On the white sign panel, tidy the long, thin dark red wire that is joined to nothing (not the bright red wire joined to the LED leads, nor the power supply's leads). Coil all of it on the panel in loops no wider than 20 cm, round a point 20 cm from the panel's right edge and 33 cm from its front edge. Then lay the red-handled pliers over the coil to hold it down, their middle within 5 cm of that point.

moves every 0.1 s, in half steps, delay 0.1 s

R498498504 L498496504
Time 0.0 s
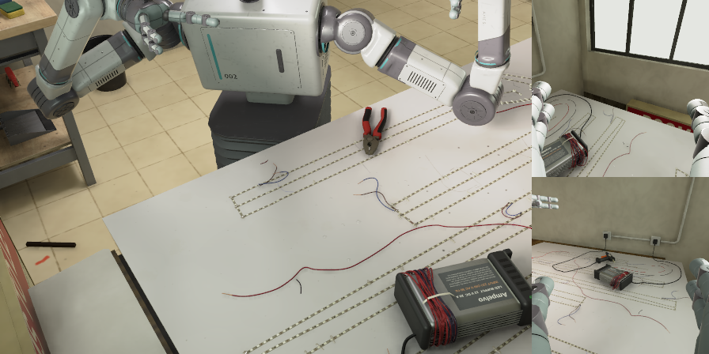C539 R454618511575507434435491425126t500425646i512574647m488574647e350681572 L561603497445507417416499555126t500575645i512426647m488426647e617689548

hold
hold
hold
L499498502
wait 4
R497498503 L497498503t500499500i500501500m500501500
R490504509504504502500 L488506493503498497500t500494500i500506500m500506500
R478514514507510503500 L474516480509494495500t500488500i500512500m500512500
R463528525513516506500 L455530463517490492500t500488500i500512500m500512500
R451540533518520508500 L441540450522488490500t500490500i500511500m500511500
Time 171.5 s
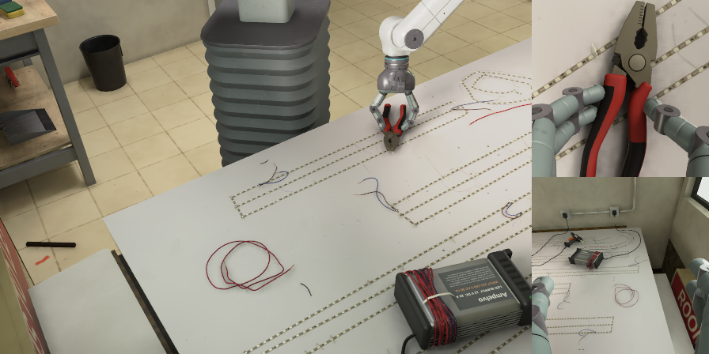C539 R432575524548538421415500448126t500425646i512574647m488574647e344607619 L571713559499596473400501508039t500530644i512477646m488471646e636590593

L497470501
L492456489497500501500
L481448474493504501500
L466446451488508501500
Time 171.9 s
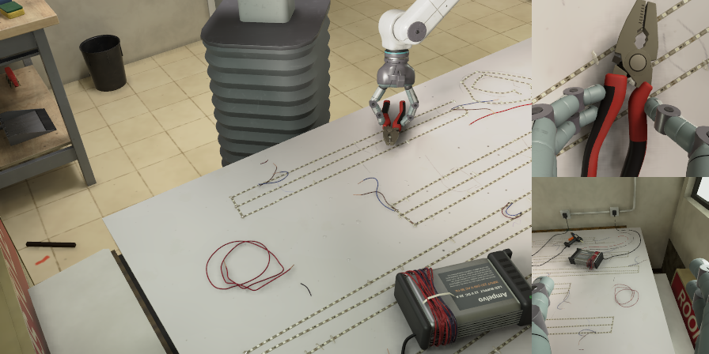C539 R432575524548538421415500448126t500425646i512574647m488574647e344607618 L569706557498596471400500509039t500531645i512478646m488472646e637587599

L451448429483512503500
L444452417481514502500
L439454412479516503500
L434462414479514503500
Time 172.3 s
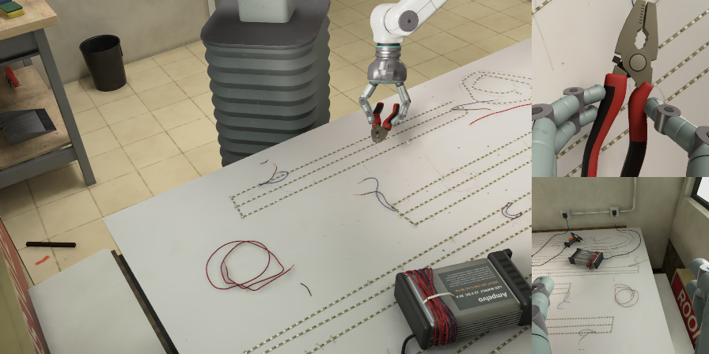C539 R432575524548538421415500448126t500425646i512574647m488574647e344607618 L558696540493591460402500518039t500531645i512478646m488472646e636590591

L428470413480510504500
L424476416480508504500
L426480417480508506500
L424480416480508506500e459514404
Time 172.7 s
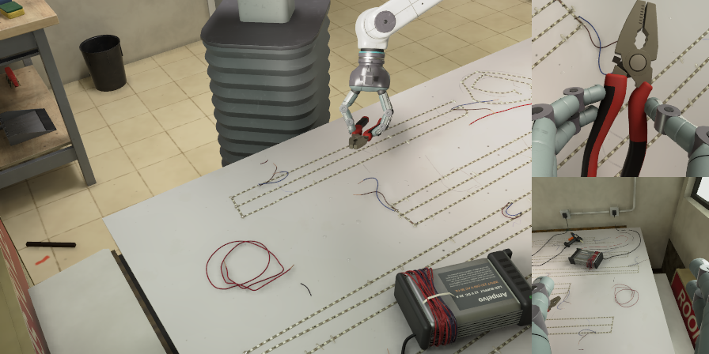C539 R432575524548538421415500448126t500425646i512574647m488574647e344607618 L543691522487584448403500525039t500531645i512478646m488472646e630595571

L423482418481508507500
L423482418481508507500
L425482419482508505500
L426484417485508504500
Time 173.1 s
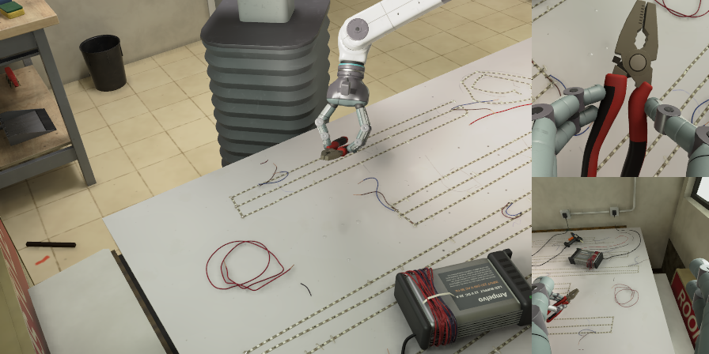C539 R432575524548538421415500448126t500425646i512574647m488574647e344606619 L527689504481576438405500530039t500531645i512478646m488472646e620598553

L424488416488508501500e437510427
L426498413498506499500t500475492i500521493m500519494e427504424
L426504413508504497500e420498425
L428510409515502496500e414496429
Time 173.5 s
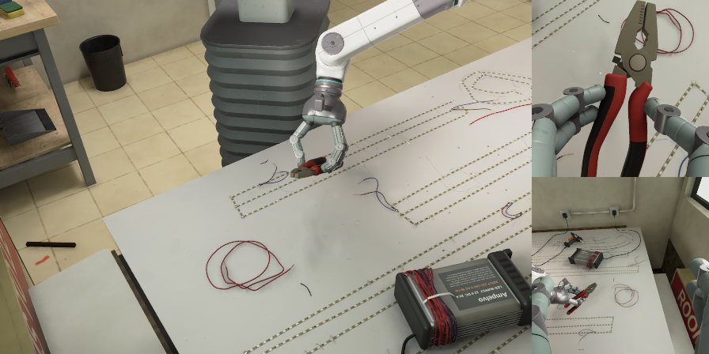C539 R432575524548538421415500448126t500425646i512574647m488574647e344606619 L512689486478575438406501534039t500531645i512478646m488472646e606599538

L429512412518502495500
L430510412517502492500
L429510412517502492500
L430510414518502495500
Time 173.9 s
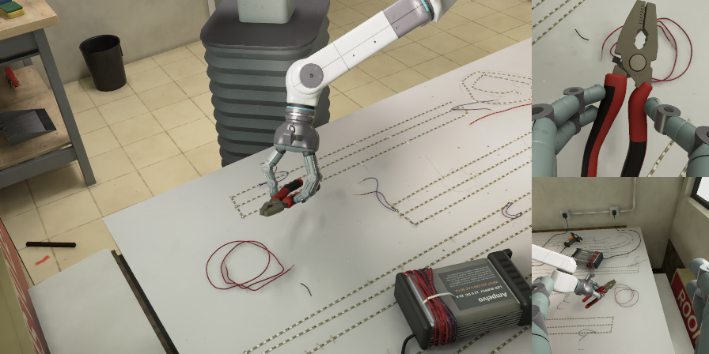C539 R432575524548538421415500448126t500425646i512574647m488574647e344606619 L499692469481582447406501535039t500531645i512478646m488472646e591599528

L429510412518502495500
L436520415519502493500
L443532423522502490500
L456542438524500491500
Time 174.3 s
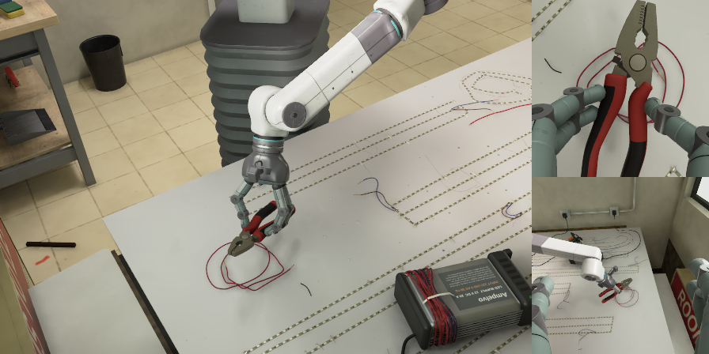C539 R431575524548538421415500448126t500425646i512574647m488574647e344606619 L484696451485590459407501537039t500531645i512478646m488472646e569603521

L469548457524500491500
L487550476519500493500
L496540489511500496500
L504530497504500497500
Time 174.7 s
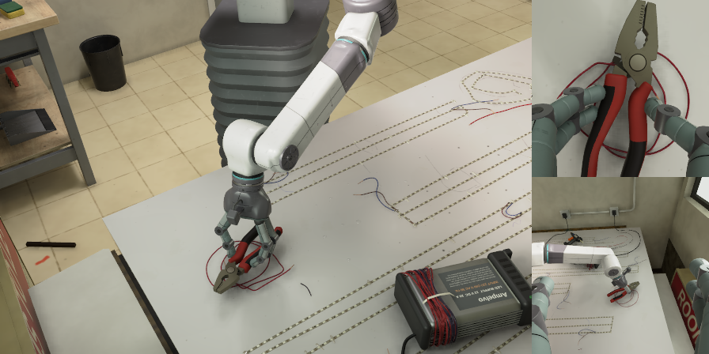C539 R431575524548538421415500448126t500425646i512574647m488574647e344606619 L478708443490596474407500537039t500531645i512478646m488472646e543616522

L504522500
L504516502
hold
L503498504
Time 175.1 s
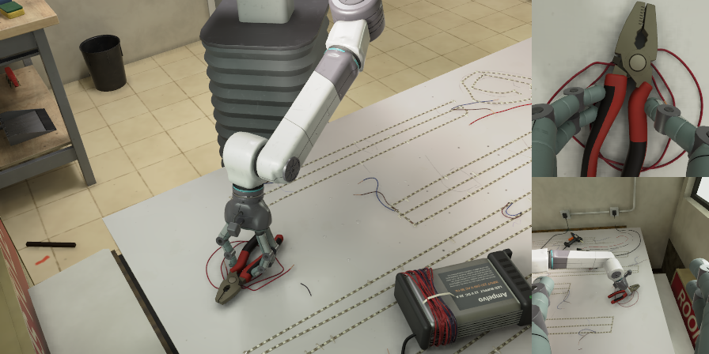C539 R431575524548538421415500448126t500425646i512574647m488574647e344606619 L478712443490596474407501537039t500531645i512478646m488472646e540618524

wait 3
L504498502t500487497i500511497m500510497
Lt500499500i500501500m500501500
Lt500501500i500499500m500499500
Lt500501500i500498500m500498500
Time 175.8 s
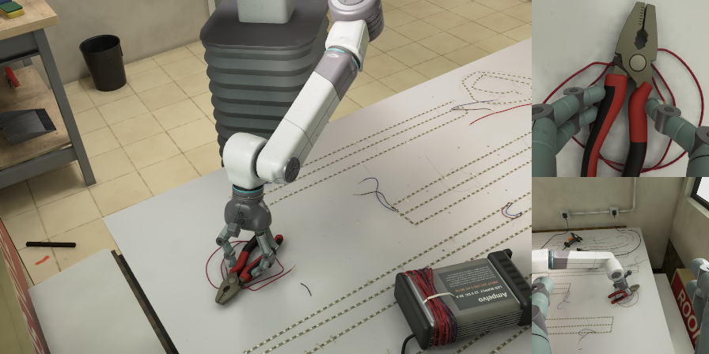C539 R431575524548538421415500448126t500425646i512574647m488574647e344606619 L478712443491596474407501537041t500533645i512477646m488471646e540618524

Lt500501500i500498500m500498500
Lt500502500i500497500m500497500
Lt500508500i500489500m500493500
Lt500508500i500488500
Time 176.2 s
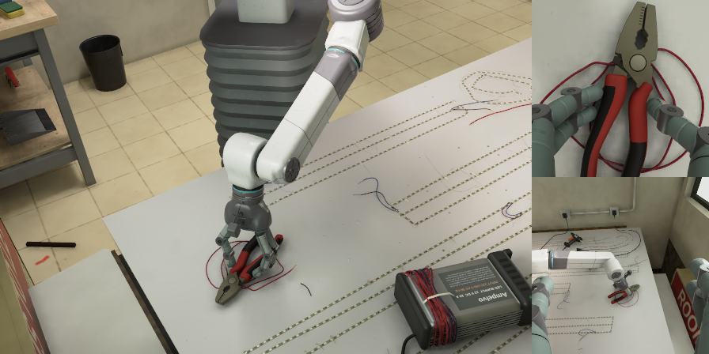C539 R431575524548538421415500448126t500425646i512574647m488574647e344606619 L478712443491596474407501537045t500534645i512475646m488469646e540618524

L503496504t500505500
Lt500499500
hold
hold
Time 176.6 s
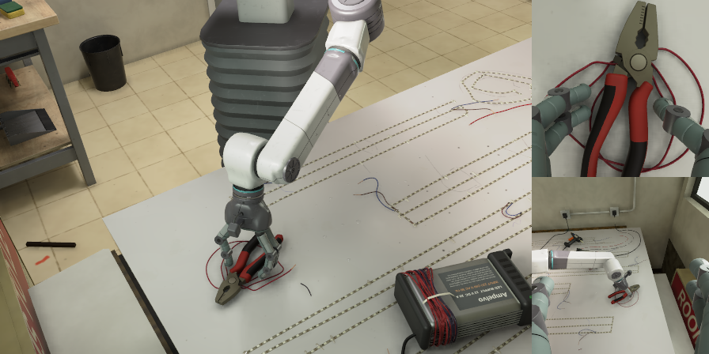C539 R431575524548538421415500448126t500425646i512574647m488574647e344606619 L478712443491596474407501537060t500540645i512464646m488463646e540618524

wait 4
L503488504
L502472501
L505454503
L510444507497500501500
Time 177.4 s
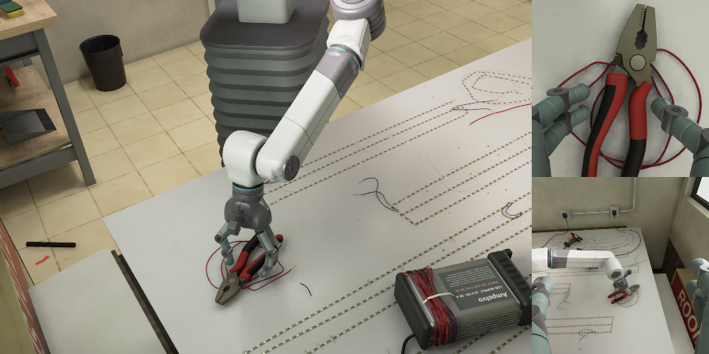C539 R431575524548538421415500448126t500425646i512574647m488574647e344606619 L478709443491596474407501537059t500539645i512463646m488463646e543616522

L525436514491502505500
L543434527486504507500
L562436538480504510500
L571438546476506513500
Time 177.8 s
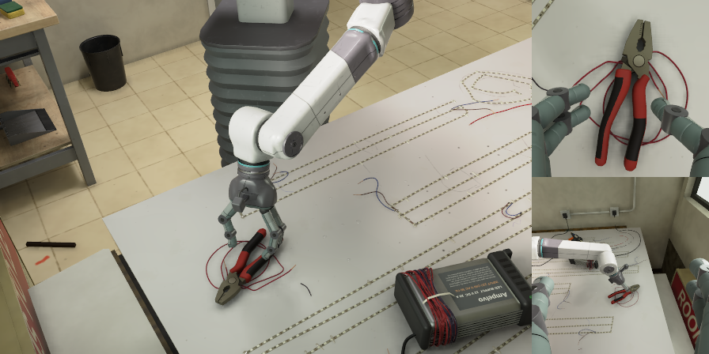C539 R431575524548537421415500448126t500425646i512574647m488574647e344606619 L484696446487594467408501538059t500539645i512463646m488463646e564606520

L577440552474508512500
L575440553474508512500
L575440552474506514500
L577438553474506514500
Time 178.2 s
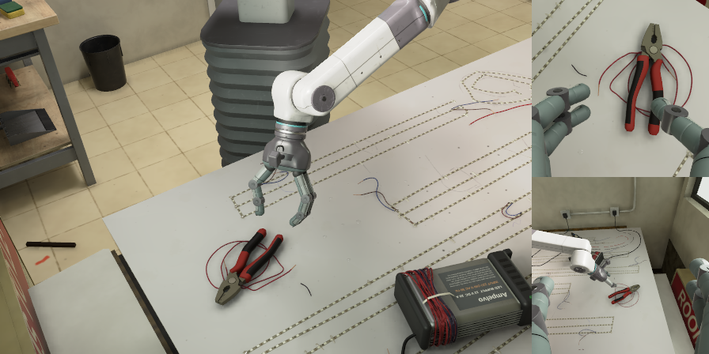C539 R432575524548538421415500448126t500425646i512574647m488574647e344606619 L499684455477584451410500543059t500539645i512463646m488463646e591597528

L574442550474508512500
L569444545474508512500
L557456538480506510500
L540468528486502507500
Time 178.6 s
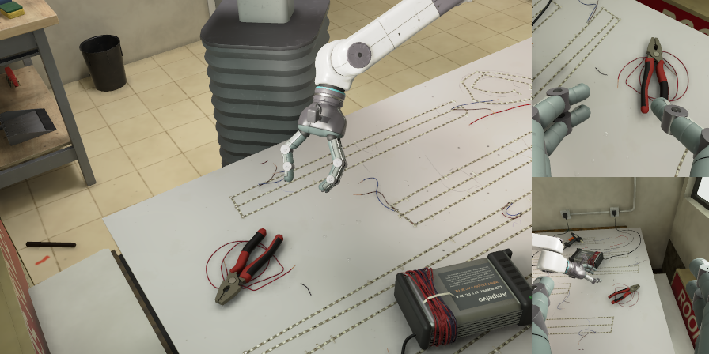C539 R432575524548538421415500448126t500425646i512574647m488574647e344606619 L512674463468573439411500546059t500539645i512463646m488463646e607594539

L522480515492502503500
hold
L501496503
hold
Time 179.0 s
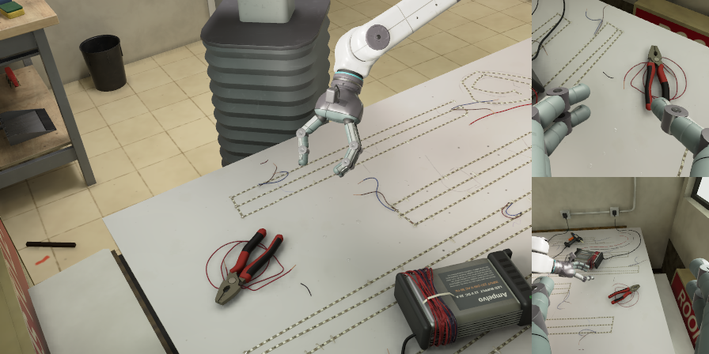C539 R432575524548538421415500448126t500425646i512574647m488574647e344607619 L518669467465567435412501548059t500539645i512463646m488463646e615594546

hold
hold
hold
hold
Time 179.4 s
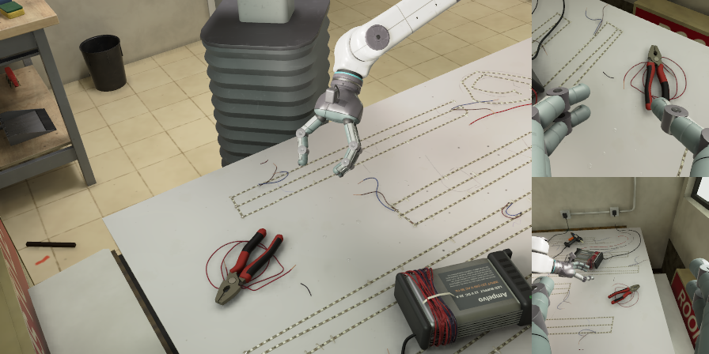C539 R432575524548538421415500448126t500425646i512574647m488574647e344606619 L517669467465567435412501548059t500539645i512463646m488463646e615594546

hold
hold
hold
hold
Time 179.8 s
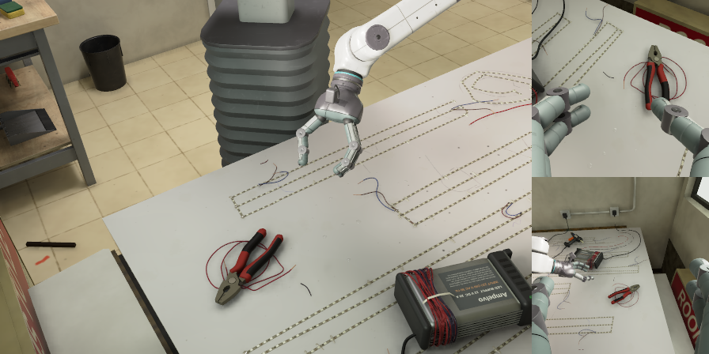C539 R432575524548538421415500448126t500425646i512574647m488574647e344606619 L517669467465567435412501548059t500539645i512463646m488463646e615594546

hold
hold
hold
hold
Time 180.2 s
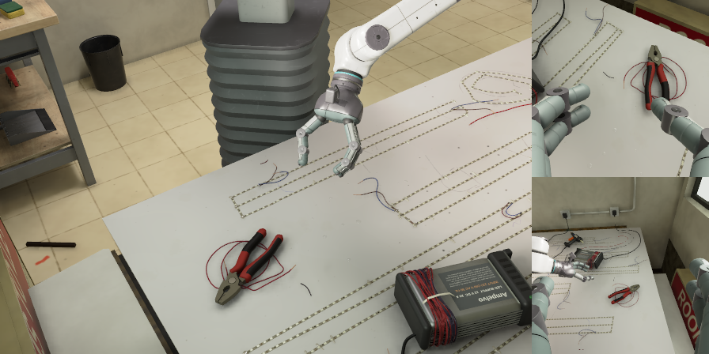C539 R432575524548538421415500448126t500425646i512574647m488574647e344606619 L517669467465567435412501548059t500539645i512463646m488463646e615594546

done
